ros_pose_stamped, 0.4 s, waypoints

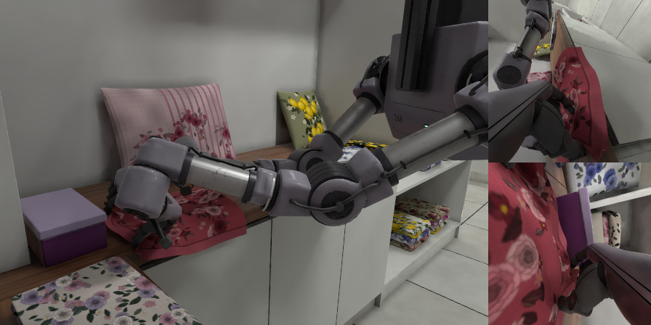R 769 -138 18, 51 -42 -75, 76 63 16, 27, tips 14 19 124, 23 79 126, 5 43 74, -11 40 66, -27 38 60. L 669 16 18, 47 -44 -76, 62 78 -6, 38, tips 15 -4 124, 22 -70 126, 5 -44 74, -11 -40 66, -27 -38 59. Base. Camera 548 729 376, -11 -96 -27, -99 11 1
right_pose: {position: {x: 0.7690, y: -0.1384, z: 0.0179}, orientation: {x: 0.424, y: 0.833, z: -0.078, w: 0.346}}
right_gripper: {position: 0.0273}
right_thumb: {thumb_x: 0.0137, thumb_y: 0.0188, thumb_z: 0.1240}
right_index: {index_x: 0.0234, index_y: 0.0789, index_z: 0.1256}
right_middle: {middle_x: 0.0050, middle_y: 0.0433, middle_z: 0.0739}
right_ring: {ring_x: -0.0113, ring_y: 0.0401, ring_z: 0.0660}
right_little: {little_x: -0.0270, little_y: 0.0376, little_z: 0.0595}
left_pose: {position: {x: 0.6688, y: 0.0158, z: 0.0175}, orientation: {x: 0.299, y: 0.890, z: -0.141, w: 0.314}}
left_gripper: {position: 0.0380}
left_thumb: {thumb_x: 0.0146, thumb_y: -0.0035, thumb_z: 0.1243}
left_index: {index_x: 0.0225, index_y: -0.0696, index_z: 0.1257}
left_middle: {middle_x: 0.0050, middle_y: -0.0435, middle_z: 0.0745}
left_ring: {ring_x: -0.0113, ring_y: -0.0402, ring_z: 0.0665}
left_little: {little_x: -0.0271, little_y: -0.0378, little_z: 0.0594}
base: {forward: 0.0000, left: 0.0000, turn_left: 0.000}

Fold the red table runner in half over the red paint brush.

right_pose: {position: {x: 0.7636, y: -0.1428, z: 0.0152}, orientation: {x: 0.423, y: 0.834, z: -0.074, w: 0.346}}
right_gripper: {position: 0.0192}
right_thumb: {thumb_x: 0.0148, thumb_y: 0.0244, thumb_z: 0.1243}
right_index: {index_x: 0.0222, index_y: 0.0716, index_z: 0.1257}
right_middle: {middle_x: 0.0050, middle_y: 0.0433, middle_z: 0.0740}
right_ring: {ring_x: -0.0114, ring_y: 0.0401, ring_z: 0.0661}
right_little: {little_x: -0.0271, little_y: 0.0376, little_z: 0.0596}
left_pose: {position: {x: 0.6641, y: 0.0115, z: 0.0156}, orientation: {x: 0.303, y: 0.889, z: -0.144, w: 0.313}}
left_gripper: {position: 0.0333}
left_thumb: {thumb_x: 0.0152, thumb_y: -0.0045, thumb_z: 0.1243}
left_index: {index_x: 0.0213, index_y: -0.0613, index_z: 0.1259}
left_middle: {middle_x: 0.0050, middle_y: -0.0435, middle_z: 0.0743}
left_ring: {ring_x: -0.0114, ring_y: -0.0403, ring_z: 0.0662}
left_little: {little_x: -0.0272, little_y: -0.0378, little_z: 0.0587}
base: {forward: 0.0004, left: 0.0000, turn_left: -0.001}
